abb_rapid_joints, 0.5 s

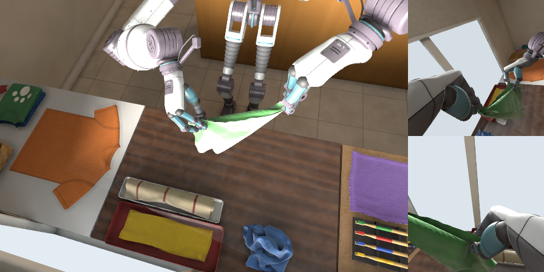R joints 84 37 -39 118 48 -78 76, 752 -31 1142, 15 60 -79, 99 -12 10, 0, tips 22 45 154, 31 63 155, 7 63 155. L joints 142 59 -89 104 103 -57 10, 736 191 1312, 16 -19 -97, -75 62 -24, 0, tips 15 -57 150, 30 -56 152, 7 -66 157. Torso joints 435. Base. Camera 1101 118 1812, -42 -17 -89, -26 96 -7
T_ROB_R: MoveAbsJ [83.9,36.6,-39.4,118.0,47.6,-78.4,76.1], vmax, fine, tool0;
T_ROB_R: g_MoveTo 0.0;
T_ROB_R: Set_thumb [21.7,44.7,154.0];
T_ROB_R: Set_index [30.8,62.8,155.0];
T_ROB_R: Set_middle [6.7,63.1,155.1];
T_ROB_L: MoveAbsJ [142.1,59.5,-89.1,104.1,103.0,-57.0,9.5], vmax, fine, tool0;
T_ROB_L: g_MoveTo 0.0;
T_ROB_L: Set_thumb [14.6,-56.7,150.5];
T_ROB_L: Set_index [29.9,-55.6,152.5];
T_ROB_L: Set_middle [7.0,-66.5,157.4];
Set_torso [434.9];
Set_base [0.0,0.0,0.0];

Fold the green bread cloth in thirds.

T_ROB_R: MoveAbsJ [90.3,39.9,-42.8,119.8,50.2,-88.9,69.6], vmax, fine, tool0;
T_ROB_R: Set_thumb [24.8,78.4,140.1];
T_ROB_R: Set_index [28.2,41.2,145.2];
T_ROB_R: Set_middle [7.0,51.8,149.1];
T_ROB_L: MoveAbsJ [145.5,59.9,-95.8,113.8,85.6,-59.4,36.3], vmax, fine, tool0;
T_ROB_L: g_MoveTo 0.2;
T_ROB_L: Set_thumb [24.2,-79.6,140.6];
T_ROB_L: Set_index [28.1,-40.9,145.3];
T_ROB_L: Set_middle [6.7,-51.1,149.0];
Set_base [-0.1,0.0,0.0];
